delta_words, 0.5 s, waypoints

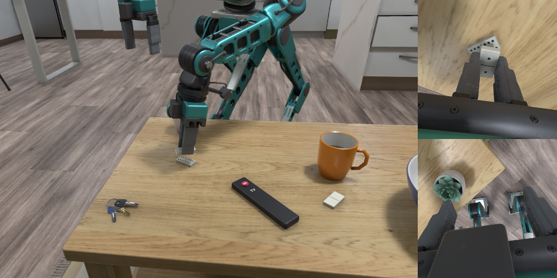R -188 186 857, 0 100 0, -76 0 65, 94. L -63 375 635, -16 98 -6, 31 0 -95, 22. Camera 428, -1 49 87, 100 2 0

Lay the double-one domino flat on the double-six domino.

R right 0 L left 1 down 27 away 7 ccw 5 close 22
